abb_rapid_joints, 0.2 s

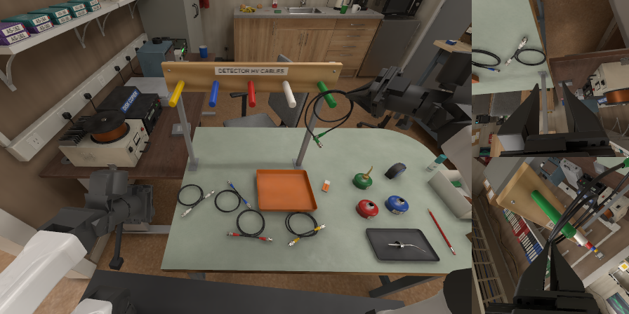R joints -8 3 79 19 36 -48, 529 -249 1250, 68 72 -11, -62 49 -62, 4. L joints 1 -39 141 34 92 3, 301 300 962, 68 3 -73, -4 100 0, 34. Head 5 46. Camera 34 7 1508, 69 6 -72, 9 -100 0
T_ROB_R: MoveAbsJ [-8.4,2.7,79.1,19.5,35.6,-47.6], vmax, fine, tool0;
T_ROB_R: g_MoveTo 3.7;
T_ROB_L: MoveAbsJ [1.2,-38.8,141.4,34.4,92.5,2.7], vmax, fine, tool0;
T_ROB_L: g_MoveTo 34.3;
Set_head [5.1,46.0];

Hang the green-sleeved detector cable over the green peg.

T_ROB_R: MoveAbsJ [-7.7,7.9,74.4,18.4,36.7,-47.4], vmax, fine, tool0;
T_ROB_R: g_MoveTo 0.0;
